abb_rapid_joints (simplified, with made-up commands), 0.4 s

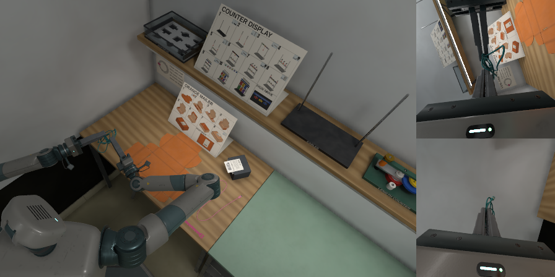R joints 68 46 -104 128 -58 -57 26, 613 -54 1143, 78 58 24, 19 14 -97, 5. L joints 54 43 -68 121 7 -18 135, 636 -6 1155, 57 -82 -1, 18 13 -98, 2. Torso joints 790. Base. Camera -154 -392 2308, 57 -10 -82, -1 -99 11
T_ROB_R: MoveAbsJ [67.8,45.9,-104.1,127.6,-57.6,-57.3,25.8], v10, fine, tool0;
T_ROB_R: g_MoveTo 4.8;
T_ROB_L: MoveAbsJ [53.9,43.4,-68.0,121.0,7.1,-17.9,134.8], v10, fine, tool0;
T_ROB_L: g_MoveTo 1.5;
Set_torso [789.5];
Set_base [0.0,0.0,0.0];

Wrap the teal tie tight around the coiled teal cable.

T_ROB_R: MoveAbsJ [67.7,46.1,-104.1,127.7,-58.1,-57.2,26.1], v10, fine, tool0;
T_ROB_R: g_MoveTo 0.0;
T_ROB_L: MoveAbsJ [53.2,43.3,-67.2,120.3,7.4,-16.9,135.5], v20, fine, tool0;
T_ROB_L: g_MoveTo 3.1;
Set_base [-0.1,-0.1,0.0];
